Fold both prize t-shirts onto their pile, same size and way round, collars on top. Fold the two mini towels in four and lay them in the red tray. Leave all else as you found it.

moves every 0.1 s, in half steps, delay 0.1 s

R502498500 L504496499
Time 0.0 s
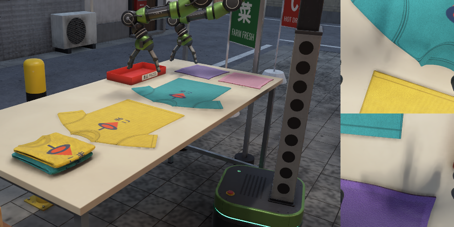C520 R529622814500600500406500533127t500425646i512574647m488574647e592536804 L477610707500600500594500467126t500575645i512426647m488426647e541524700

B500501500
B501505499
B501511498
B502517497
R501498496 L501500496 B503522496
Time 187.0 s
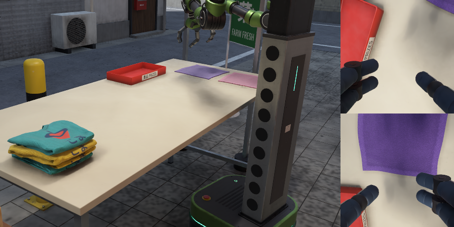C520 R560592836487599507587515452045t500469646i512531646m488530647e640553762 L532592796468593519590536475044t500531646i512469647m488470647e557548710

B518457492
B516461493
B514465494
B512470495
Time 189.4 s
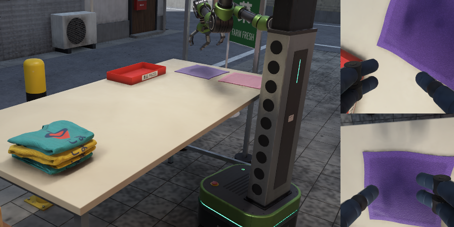C520 R577605868487599508585515449045t500469646i512531646m488530647e654565789 L548605828469593520589536472044t500531646i512469647m488470647e569560739

R501548498e499552502 L501548498e499552502
R500550498e499552502 L501548498e499552502
R500550498e499552502 L500552498e499552502
R500550498e499552502 L500552498e499552502
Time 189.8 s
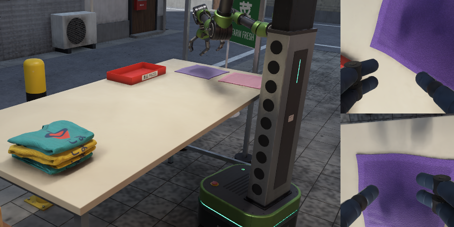C520 R577613868487599508585515449045t500469646i512531646m488530647e654572789 L548613828469593520589536472044t500531646i512469647m488470647e569567739

R501546498e499552502 L500548498e499552502
R501536498e499552502 L501536498e499552504
R501522498 L501520498
hold
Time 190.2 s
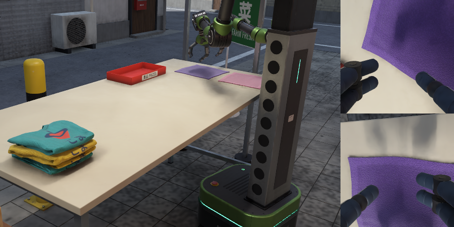C520 R577621868487599508585515449045t500469646i512531646m488530647e654581789 L548621828469593520589536472044t500531646i512469647m488470647e569576739

hold
hold
hold
R499510496500502498500 L497512497497502495500
R497522495497502497500 L495522497494504491500
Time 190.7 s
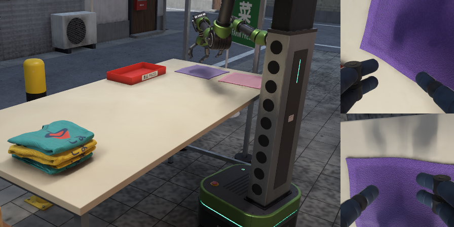C520 R577622868487599508585515449045t500469646i512531646m488530647e654583789 L548622828469593520589536472044t500531646i512469647m488470647e569578739

R494536493496504493500 L493536496489506486500
R492544494494506491500 L491544496486508483500
R492550494493506489500 L491550496485510479500
R492554492493508489500 L490554494484512477500
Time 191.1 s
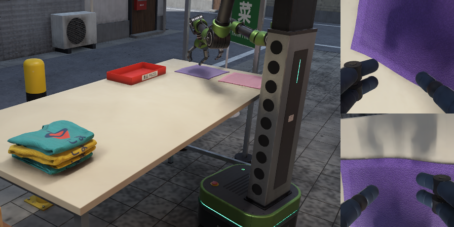C520 R576627867491599506584511447045t500469646i512531646m488530647e653583790 L547627828476596515590528468044t500531646i512469647m488470647e567577742

R494554491493508489500 L490554494484512477500
R494552491494506491500 L490552494484510477500
R494544493494506493500 L491544496485508481500
R494536493496504493500 L493536496488508484500
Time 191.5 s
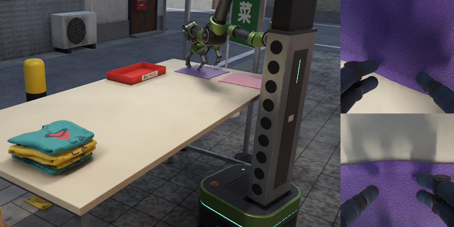C520 R575636866497600502582504443045t500469646i512531646m488530647e651582792 L546637827490599507591512460044t500531646i512469647m488470647e563574748

R497524495 L497522495
hold
R501502498 L501502498
L501500498500500500500
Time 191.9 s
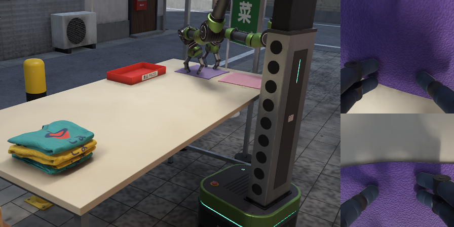C520 R574642865500600500581500442045t500469646i512531646m488530647e649582793 L545642826497600502590504456044t500531646i512469647m488470647e560571753

hold
hold
hold
hold
R501500498 L500500498
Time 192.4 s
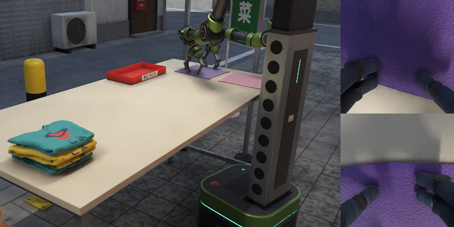C520 R575642865500600500581500442045t500469646i512531646m488530647e649582793 L545642826497600502590503456044t500531646i512469647m488470647e560571753

R501504498 L500504498
R501506498 L500506498
R500506498 L501506498
R500506498 L501506498
R500506498 L501506498
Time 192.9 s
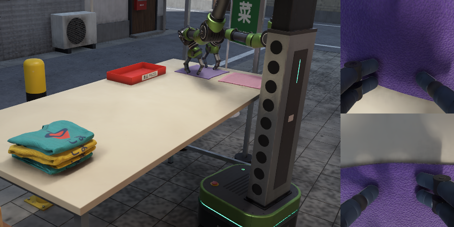C520 R575642865500600500581500442045t500469646i512531646m488530647e649582793 L545643827497600502590503456044t500531646i512469647m488470646e560571753

R501508498 L500506498t500501500
Rt500502500i500497500m500498500 L500506498t500499500
R500504498t500506499i500496500m500496500 Lt500494499i500505499m500504499
Rt500512497i500492499m500491499 Lt500488497i500509498m500509498
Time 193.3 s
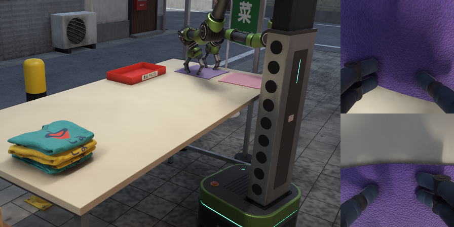C520 R575643865500600500581500442044t500470646i512530646m488530646e649582793 L545643826497600502590503456044t500531645i512469647m488470646e560571754

R500504500t500516495i500488497m500488497 Lt500483495i500513497m500513497
Rt500514496i500488498m500488497 Lt500484495i500513497m500513497
R502504500t500508498 Lt500489497i500510498m500510498
R501502498t500501501i500497501m500497501 L501502498t500497500i500505500m500504500
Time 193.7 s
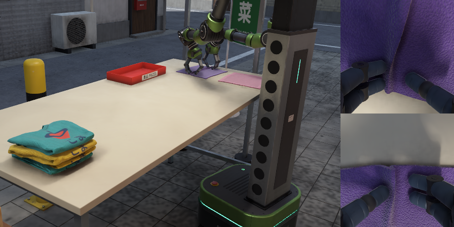C520 R574643866500600500581500442016t500486641i512519644m488518644e649582793 L544644827497600502590503456014t500514640i512482644m488483643e560571753

Rt500498502i500500501 L501502498t500502503i500501502m500500502
Rt500497503i500502502m500501502 L501504498t500504503i500499502m500498502
R501504498t500497502 Lt500504503i500498502m500498502
hold
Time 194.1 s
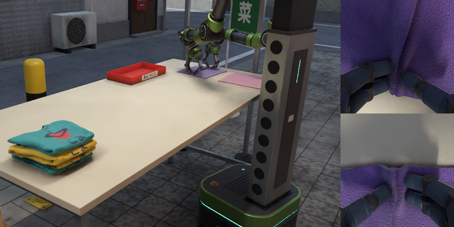C520 R575643865500600500581500442015t500485643i512517644m488516645e649582793 L545644827497600502590504456011t500513642i512485645m488485644e560571754

R501506498t500498501m500502501 Lt500504502
Lt500504502i500497501m500497501
Rt500497501i500503501m500503501 L501504498t500505502i500496501m500496501
R501504498t500495501i500505502m500505502 Lt500508503i500494502m500494502
Rt500493501i500506502m500507502 Lt500510503i500493502m500493502
Rt500493501i500507502 Lt500510502i500494501
